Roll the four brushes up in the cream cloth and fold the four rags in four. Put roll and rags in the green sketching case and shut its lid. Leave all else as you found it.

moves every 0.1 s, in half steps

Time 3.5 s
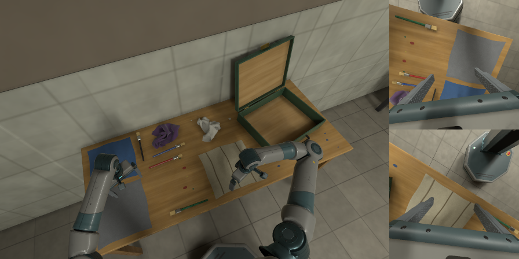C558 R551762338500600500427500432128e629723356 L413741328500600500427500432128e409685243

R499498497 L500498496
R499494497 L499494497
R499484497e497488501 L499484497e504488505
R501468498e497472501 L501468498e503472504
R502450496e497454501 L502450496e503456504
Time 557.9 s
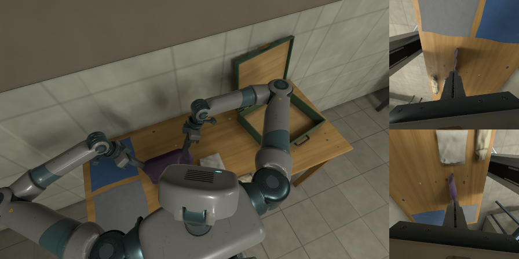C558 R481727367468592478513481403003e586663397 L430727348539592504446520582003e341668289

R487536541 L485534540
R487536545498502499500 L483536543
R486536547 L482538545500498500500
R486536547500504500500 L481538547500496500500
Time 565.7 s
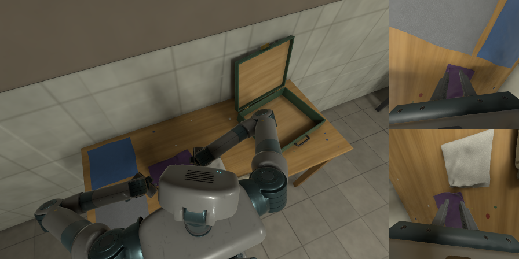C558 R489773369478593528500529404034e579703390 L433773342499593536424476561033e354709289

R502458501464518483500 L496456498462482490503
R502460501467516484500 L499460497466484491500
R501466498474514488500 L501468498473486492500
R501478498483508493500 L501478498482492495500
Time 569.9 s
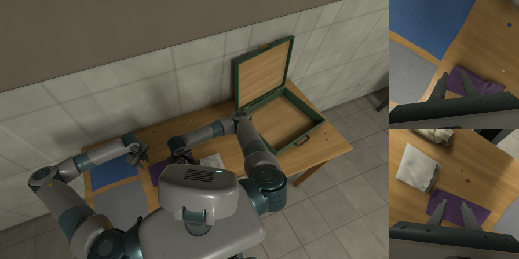C558 R474768360500600501423501437046e552707391 L422768366502600501553498585039e356682314

R462504482497522501500 L496504516495546502500
R446508477501522503500 L501508510494544499500
R435510473502522505500e437518486 L507510504492544498500
R430512470502520505500 L508514502492544498500
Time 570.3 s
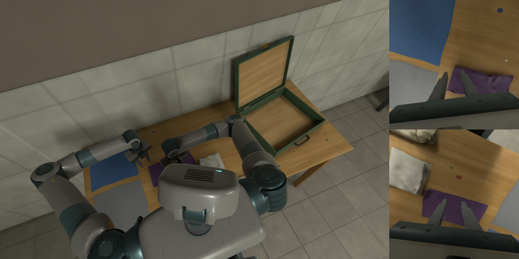C558 R466769357499600501415500447046e544710389 L422769369501600497573501568039e359681317

R428512469502520505500 L509514500490544497500
R427512471502520505500 L508514502492544498500
R424514472503520504500 L509516500493540496500
R421518473502516501500 L509518500494534494500
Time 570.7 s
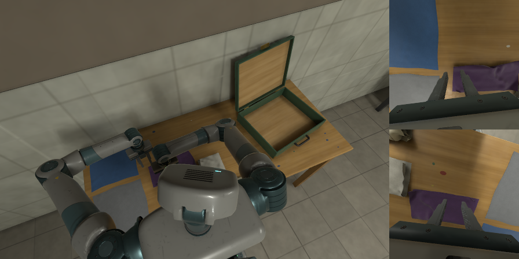C558 R454772352497600501410498457046e532714385 L423772369501600491588503548039e361682320

R415526472502510496500 L510526499498524492500
R411534472502506492500 L509530496502512492500
R416534474502502492500 L508532493503504490500
R429528479502500492500 L507526495505500491500
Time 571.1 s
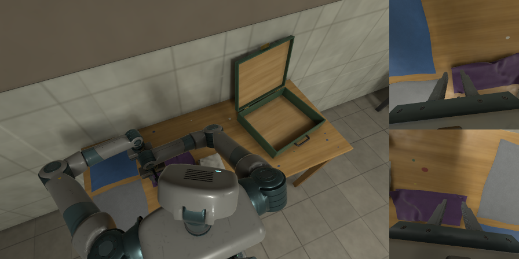C558 R439777348501600502408502462046e516716378 L424777369505599491592499538039e362685319

R455518487 L505516498
hold
hold
hold
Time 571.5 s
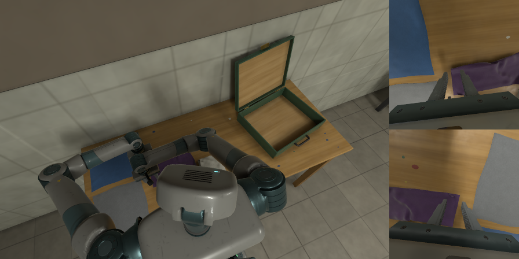C558 R433779346504600503408504462046e510717375 L424779369507599492592496538039e361687318

hold
hold
R503508499 L502508496
R504518497 L503518495
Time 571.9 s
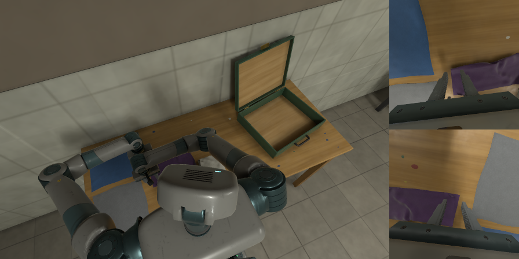C558 R433780346503600503408504462046e510717375 L424779369507599492592496539039e361687318

R505534498e505510496 L506532494
R505540496 L506540494e510518503
R505540496 L506538494
R504532497 L505532496
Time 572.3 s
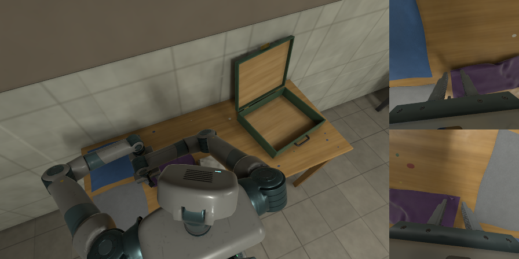C558 R434786346503600503408504462046e511719373 L425785368507599492592496539039e362690318

R503522499 L504522497
R503514499 L503514499
R503508499
L501502498
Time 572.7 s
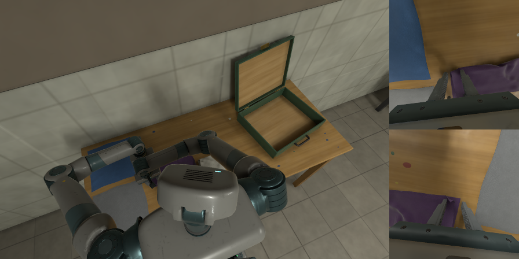C558 R434788346503600503408504462046e511720373 L425788368507599492592496539039e363691318

hold
hold
R506504501500500500495 L503502499500500500495
R509504500 L504502500
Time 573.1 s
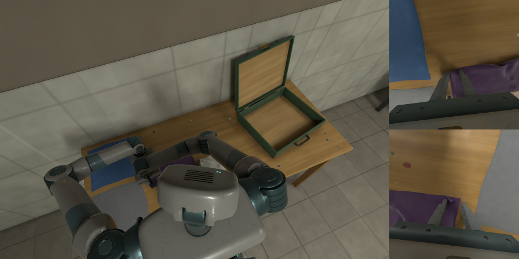C558 R434788346503600503408504462041e511720373 L425788368507599492592496539034e363691318

R512504502501500498500 L508502502501500498495
R514504503501500498495 L508502502
R516504504 L509502500501500498495
R515504506501500498495 L511502501
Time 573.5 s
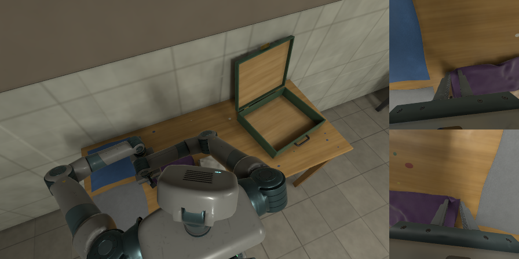C558 R435788346504600503408505462031e512720373 L426788368508599493592495539024e363691318

R515504506 L511502501499500497495
R513504505502500496495 L512502502
R515504506 L511502501500500496495
R513504505502500496495 L512502502
